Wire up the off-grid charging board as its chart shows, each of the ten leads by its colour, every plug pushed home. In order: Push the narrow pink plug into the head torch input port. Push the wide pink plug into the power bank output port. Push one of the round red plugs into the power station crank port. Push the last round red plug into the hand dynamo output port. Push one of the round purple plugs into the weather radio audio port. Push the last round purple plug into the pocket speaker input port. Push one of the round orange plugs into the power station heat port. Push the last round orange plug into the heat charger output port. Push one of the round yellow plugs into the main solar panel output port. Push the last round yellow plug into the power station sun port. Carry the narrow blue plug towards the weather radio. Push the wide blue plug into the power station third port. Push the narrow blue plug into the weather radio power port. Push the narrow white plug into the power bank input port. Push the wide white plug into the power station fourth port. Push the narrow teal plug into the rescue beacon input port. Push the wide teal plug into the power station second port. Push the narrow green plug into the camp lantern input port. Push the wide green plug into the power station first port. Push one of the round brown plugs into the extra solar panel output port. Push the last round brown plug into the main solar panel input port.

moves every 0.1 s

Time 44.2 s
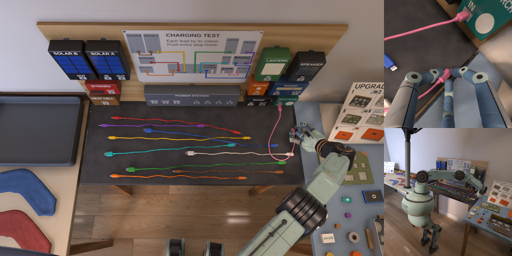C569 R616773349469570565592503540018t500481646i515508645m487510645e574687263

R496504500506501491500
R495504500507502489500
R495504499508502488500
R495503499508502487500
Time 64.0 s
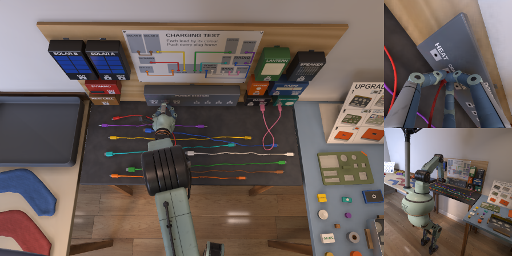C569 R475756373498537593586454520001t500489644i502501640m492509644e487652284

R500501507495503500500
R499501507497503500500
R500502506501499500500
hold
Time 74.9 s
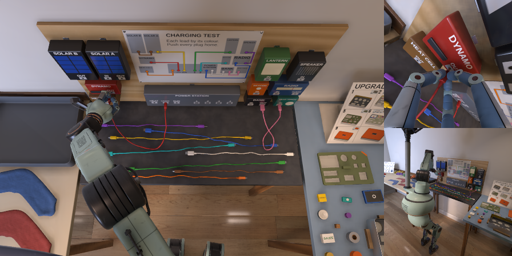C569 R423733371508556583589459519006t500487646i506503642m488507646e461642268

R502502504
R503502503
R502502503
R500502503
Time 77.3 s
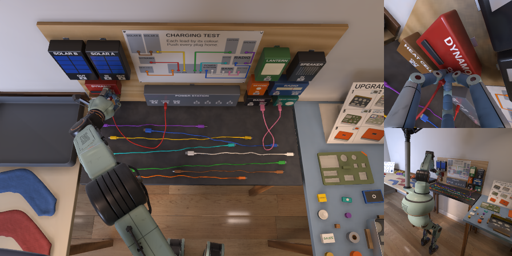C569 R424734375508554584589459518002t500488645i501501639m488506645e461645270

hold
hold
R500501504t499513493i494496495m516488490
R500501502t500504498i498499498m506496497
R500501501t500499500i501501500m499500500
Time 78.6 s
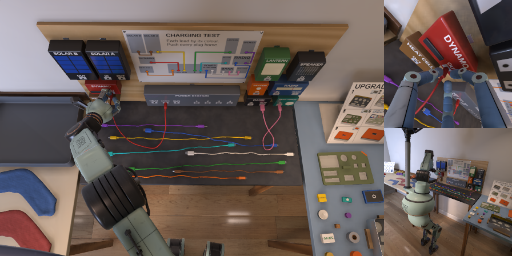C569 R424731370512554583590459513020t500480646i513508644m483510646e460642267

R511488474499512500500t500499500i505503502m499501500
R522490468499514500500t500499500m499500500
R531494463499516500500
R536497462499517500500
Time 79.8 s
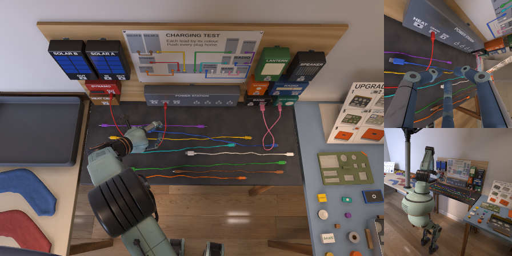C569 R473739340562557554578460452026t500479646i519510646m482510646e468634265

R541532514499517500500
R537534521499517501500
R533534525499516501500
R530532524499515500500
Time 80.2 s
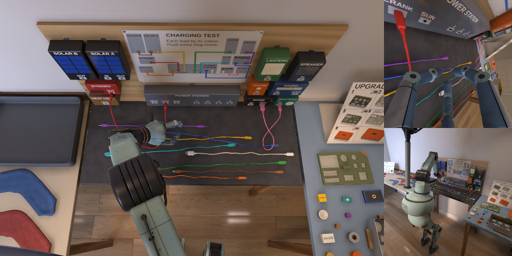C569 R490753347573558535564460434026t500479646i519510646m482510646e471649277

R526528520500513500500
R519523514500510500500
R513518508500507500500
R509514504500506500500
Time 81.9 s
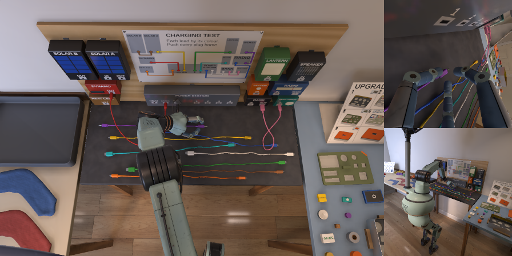C569 R510769357579559519549460423026t500479646i519510646m482510646e480669288

R504509502
R501509501
R501508500t500506500i495498500m505497500
R501505500t500503500i498499500m502499500
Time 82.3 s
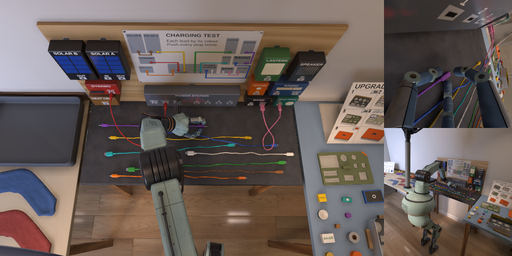C569 R512773358579559520550460423024t500480646i518510646m483510647e481672289

R500503500t500504498i494497497m506497497
R500502500t500507497i490494495m510494495
R500502500t500508497i489494495m511494495
R500502500t500505498i494497498m507496497
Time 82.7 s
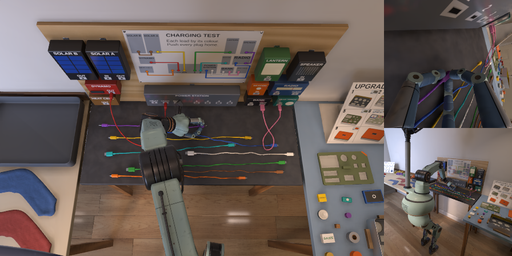C569 R512774358579559520550460423008t500486645i508505643m490508644e481673289

Rt500501500i501501501m501496499
Ri504502502m499495499
Ri503501502m500494499
Rt500502500i500499500m503494498
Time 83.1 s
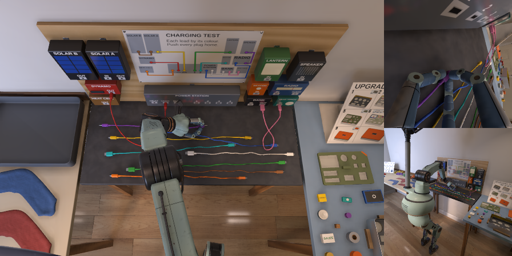C569 R512774358579558520550460423009t500487645i509505643m489509645e481673289

Rt500502499i498499499m505494497
Rt500503499i496498498m507493496
Rt500504498i496498498m507493495
R501499500t500506497i495497497m509492494
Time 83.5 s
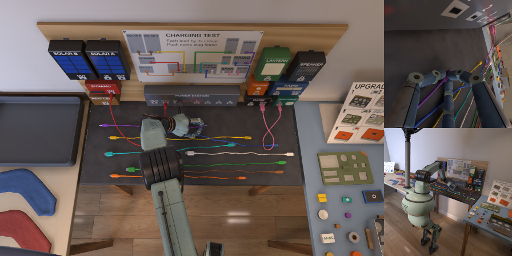C569 R512774358579558520550460423007t500487645i506504642m489508645e481673289

R501490500t500510495i492496495m513489491
R504479500t500508496i495497497m510490493
R515474499500498500500t500507497i498499500m508490495
R529474499500497500500i499500500
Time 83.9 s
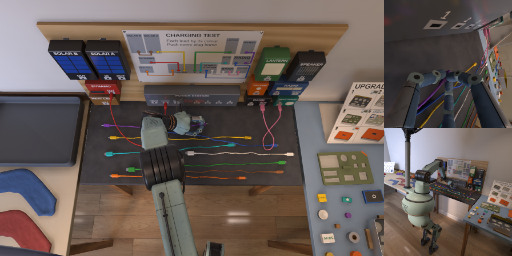C569 R515767358578559521551460424004t500487645i504502641m490508645e483666288

R541475499500496500500m508490494
R547475499500495500500
R549475499500494500500
R549475498500494500500
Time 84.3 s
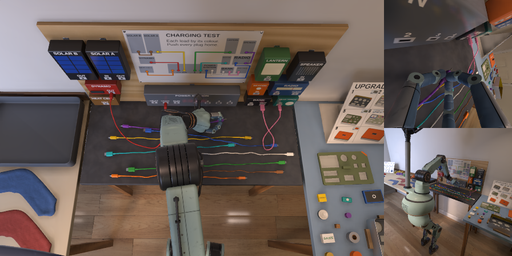C569 R534756357576559527556460428004t500487645i504502641m490508645e495652285

R550476498500494500500
R551477499500493500500
R551478500500492500500m508489494
R551479500500491500500
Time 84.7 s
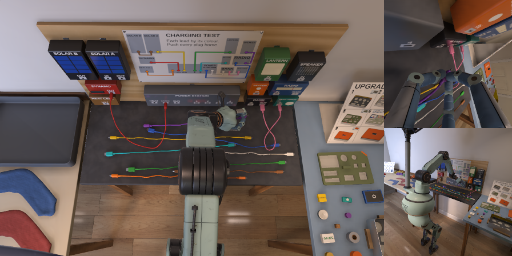C569 R556746357573559535564460434004t500487645i504502641m490508645e508642280

R552481500500489500500
R553483501501488500500
R553483502501487500500t500509496m509488493
R553484502500486500500
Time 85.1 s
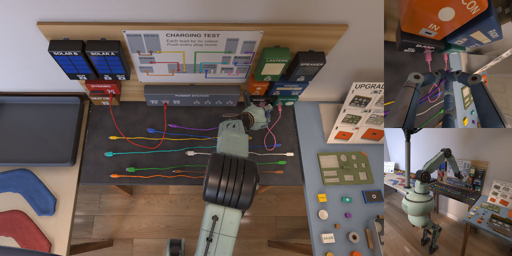C569 R579738358566559547574460446004t500487645i504502641m490507645e521635274

R549485502500484500500t500510495i497499498m510487491
R541488501501482500500t500512494i495498497m512485490
R530491500501482500500m513485489
R518496500501484500500
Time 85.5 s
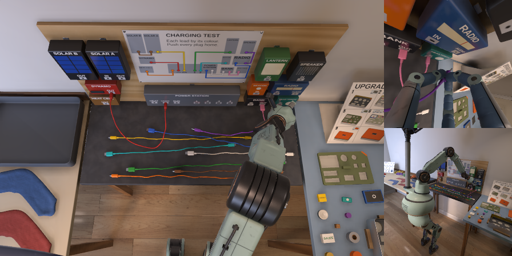C569 R596733358552559562585461466003t500487645i503502640m490507645e534633268

R511498502501484499500
R508499502501483499500
R506499502501483500500t500511494i498499499m511485490
R506500502501482500500t500512494m512485490
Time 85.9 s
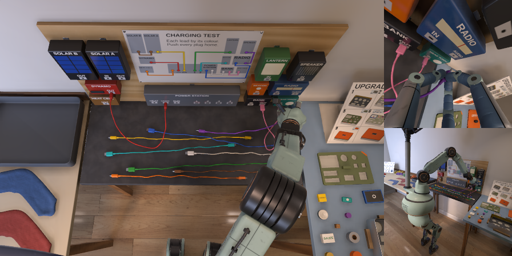C569 R600732359536558573591460487003t500487645i503502640m490507645e541634265

R507501501500481500500t500513493i497498498m513485489
R507500501500481500500
R507500502501480500500m513484489
R506501502501480500500
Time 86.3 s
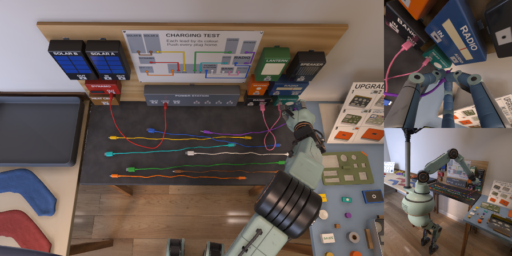C569 R602732360517557580591460509003t500487645i503502640m490507645e549638263

R506501502501482500500
R505500503501484500500
R504501505500488500500t500512494i499500500m511485490
R502503511500494500500t500509496i504502503m508487493
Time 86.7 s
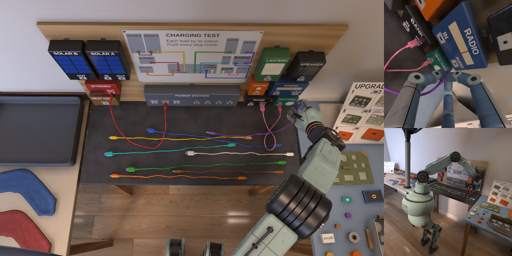C569 R604733361495557582586460533003t500487645i503502640m490507645e556645263

R501503513t500509495
R500503509
R500501504t500506497i501501500m504493496
R500500502m504493497
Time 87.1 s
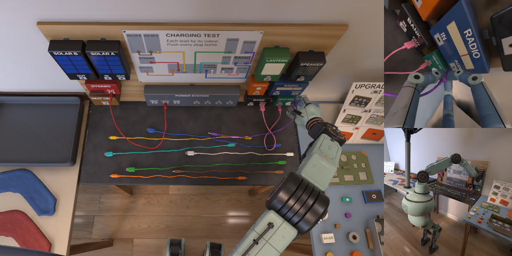C569 R605734365494557582585460534006t500486645i506503643m489507645e557648265

R500500501500499500500
hold
hold
hold
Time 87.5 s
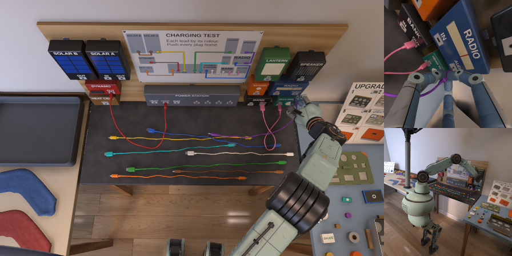C569 R605734366493557582585460535007t500487645i506504642m489507645e557649265

hold
hold
R500499502498500500500
R500499504497500500500
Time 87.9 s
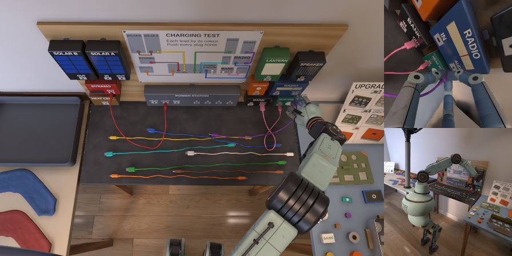C569 R605734366493558581585460535007t500487645i506504642m489507645e557649265

R501501505
R502503504499500500500
R502503503
R502502503
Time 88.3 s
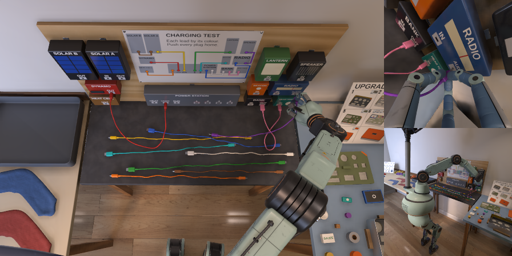C569 R605734367493559580585461536007t500487645i506504642m489507645e557651266

R501502503
R500500504
R499499504
R499499504i499499499m507492495
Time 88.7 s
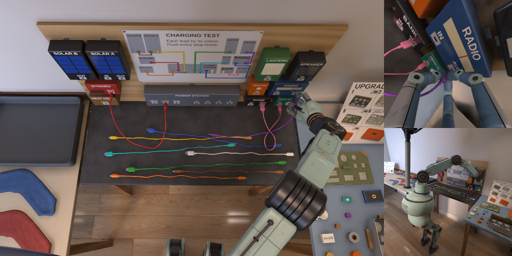C569 R606735369493559580585461536007t500487645i506504642m489507645e557652266

R500500504t500507497i498498499m509491494
Rt500509496i496497498m510490493
Rt500510495i495497497m511489492
Rt500511494i494497496m513488490
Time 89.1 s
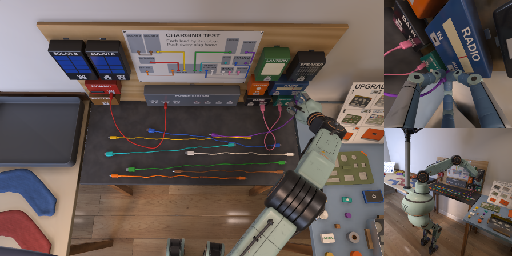C569 R606735369493559580585461536004t500487645i504502641m489507645e557652267

Rt500515492i491495493m517485487
R500500505t500516491i490494492m518484485
R500500508500499500500m519484485
R501501509500496500500i491495494
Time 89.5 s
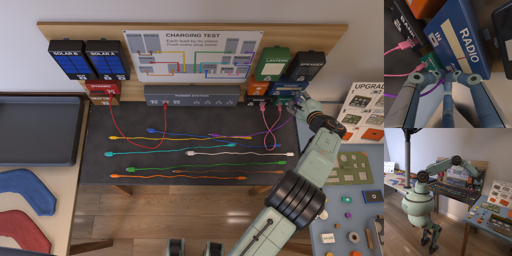C569 R606735370493559580584461537003t500487645i502501639m489506644e558653267

R501501508500495500500t500517491i492496495
R498502507500502500500
R496502507501510500500
R498502507502504500500i494497496m520486485
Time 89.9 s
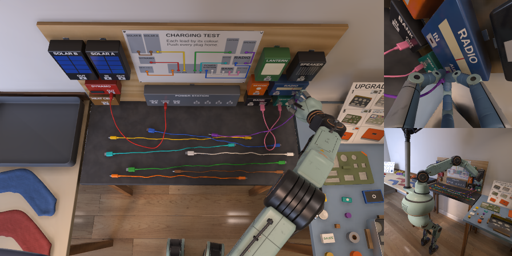C569 R606734371495559581586461534002t500487645i501500639m489505644e557652267

R501504506503494500500
R501502505499496500500
R498500505495503500500
R498501505497503500500
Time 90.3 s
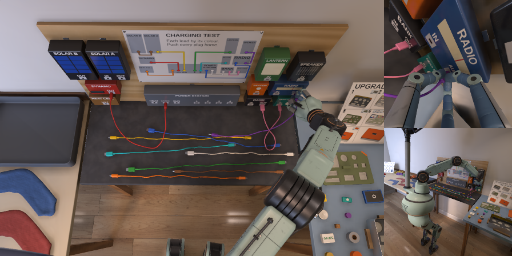C569 R606734372494561579585461536002t500487645i502500639m489506644e557654268

R499502505501499500500t499517490i494497497
R500502504502498500500
hold
R499502505t499518490i495497498
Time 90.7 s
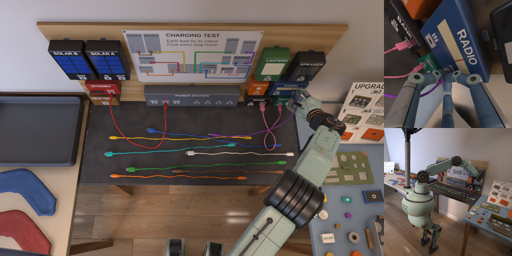C569 R606734372493560580585461537002t500487645i501500639m489505644e557654268

hold
Rt499513492i497498498m516489489
R499502503t500505498i499499499m506496497
R499502501t500499500i501501500m499500500
Rt500497500i503502500m497501500
